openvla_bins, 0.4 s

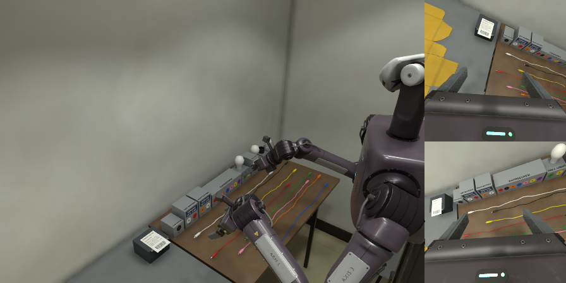R 185 132 1475, -55 47 69, 71 -17 68, 110. L 28 287 1156, -44 42 79, 50 -62 61, 110. Base. Camera 1132, -1 -88 -47

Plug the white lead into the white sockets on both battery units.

127 128 131 128 128 128 255 126 128 131 127 128 128 255 171 78 105
